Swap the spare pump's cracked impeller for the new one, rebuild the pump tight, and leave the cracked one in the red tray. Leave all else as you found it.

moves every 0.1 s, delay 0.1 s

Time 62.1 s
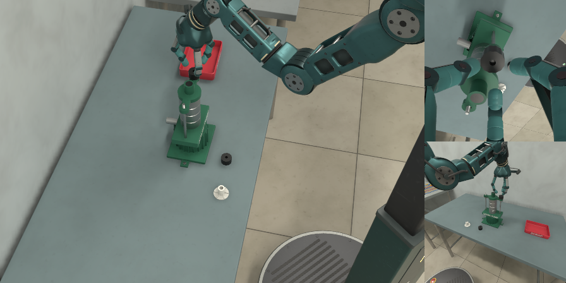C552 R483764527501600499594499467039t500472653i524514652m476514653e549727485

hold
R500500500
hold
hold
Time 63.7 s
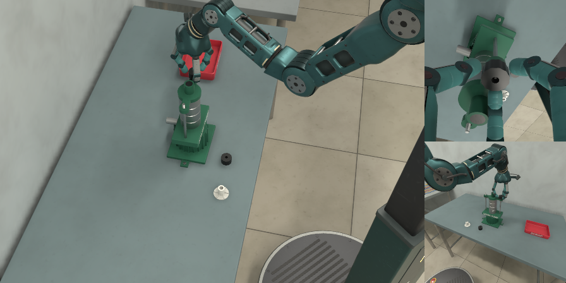C552 R482772527500600500594500466031t500477653i521512653m479512653e551729483

Rt500502499i498499499m502499499
Rt500514493i484491491m517490491
Rt500525486i471483480m529483480
Rt500524488i472484482m528484482
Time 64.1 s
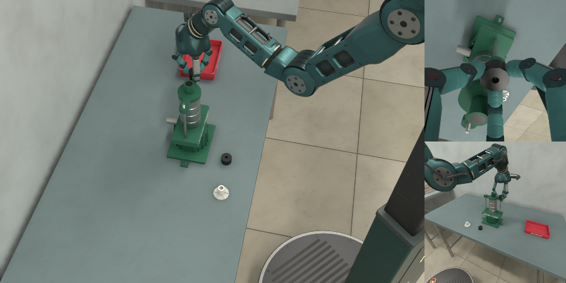C552 R482772527500600500594500466026t500479652i518511652m481511652e551729483

Rt500523488i471483481m528484482
Rt500523488m528484482
Rm528484481
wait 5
R501498500
hold
Rt500525486i470482479m530483480
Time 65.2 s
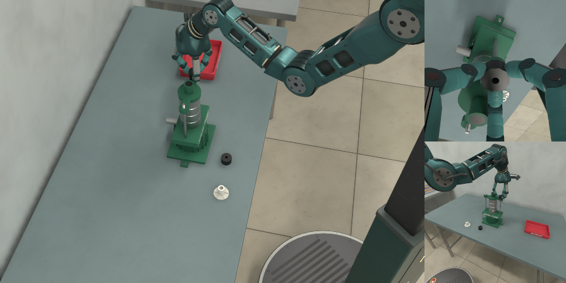C552 R482772527500600500594500466025t500480652i518510652m482511652e551729483

Rt500524487i471483480m529483481
R500498500500498500500t500523488i472484481m528484482
R500498500500490500500t500525486i469482478m530483479
R501498500500479500500t500524487i471483480m529483481
R501499500500466500500t500522489i474484483m526485484
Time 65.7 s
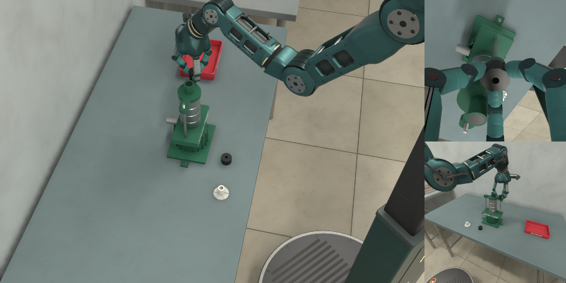C552 R482772527500600500596500472025t500480652i518510652m482511652e551729484

R501499500500457500500t500523488i472484481m527484482
R501499500500453500500t500525486i469482478m530482479
R501499500500451500500t500528484i467480475m533481476
R501499501499451500500t500529483i465480473m534480474
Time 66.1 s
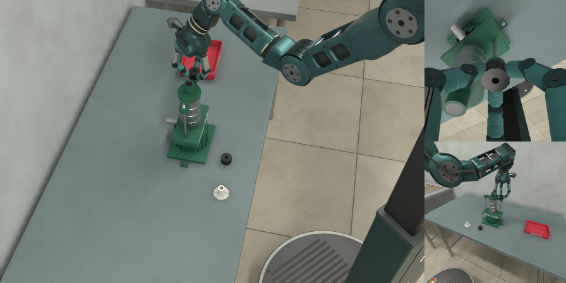C552 R482772527500600501592500539025t500480652i518510652m482511652e547723492

R501499501499452500500
R501499501500452500500i466480474
R501499501500453500500t500522488i473484482m527485483
R500498501500462499500t500508497i490494496m510494496
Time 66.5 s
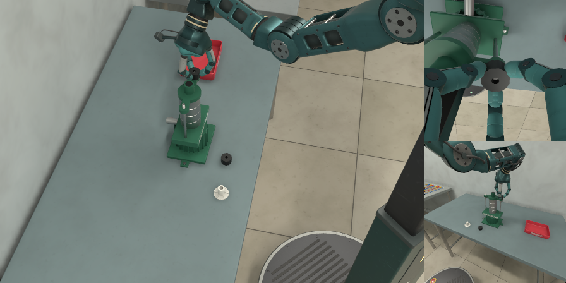C552 R482772527499600500543500590025t500480652i518510652m482510652e538710500

R500498500500475499500t500499500i501500500m499500500
R501499501500500500500t500499500
R501499501500526500500t500499499i501501499m499501499
R501500501501544500500t500499499i502501499m499501499
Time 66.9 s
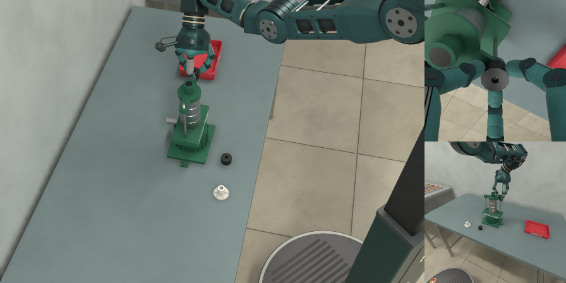C552 R482771527500600500525500597029t500477653i519511652m480512652e538709501

R501500500500552500500t500495499i505503500m495503500
R500500499500555500500t500493500i507504501m494504501
R500501499500555500500t500493500
R500501499500555500500t500497500
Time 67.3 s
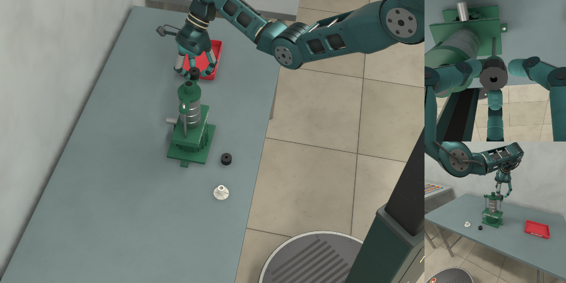C552 R482771528500600500586500552040t500471652i524514652m475514652e547723492

R500500499500554500500t500503500i497498500m503498500
R500500499500548500500t500510500i491495500m508495500
R500500499500536501500t500511501i490494500m510494500
R500500499500507500500t500503499i495497498m505497498
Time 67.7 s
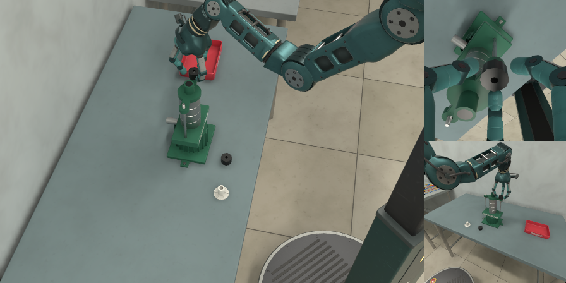C552 R482771528500600500598500480033t500475652i521512653m478513653e551729484

R500501500500477500500t500512494i483490490m518489490
R500501500500457500500t500522487i471484480m529483480
R500500500500448500500t500528484i467481475m534480475
R500499500500445500500t500530482i464479471m536479471
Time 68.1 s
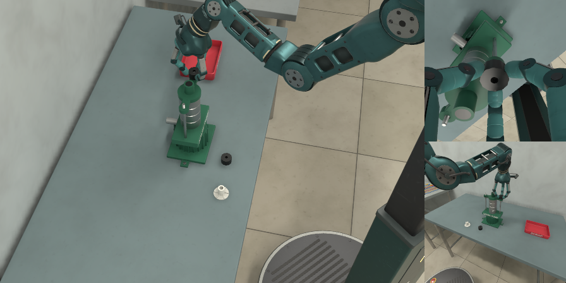C552 R483772527500600500599500517026t500478651i518510651m482510651e549725490

R500499500500445500500
R500499500500444500500
R500498500500446500500t500522488i472483480m528483480
R500498500499452500500t500508497i489494495m511494495
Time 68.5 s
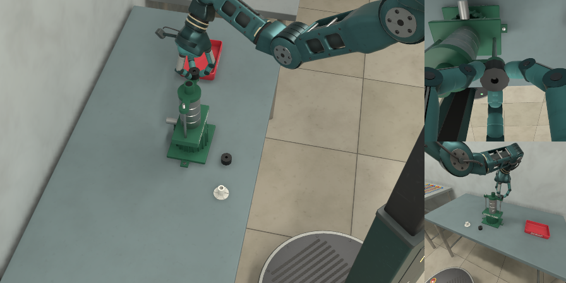C552 R482772527500600501562499579025t500479651i518510651m482510651e543716497

R500498500499463500500t500499500i500500501m500500501
R500499500500493500500t500499500i501501500m499500500
R500499500500524500500t500499500i501501500m499501500
R501500500500543500500t500499499i502501499m499501499
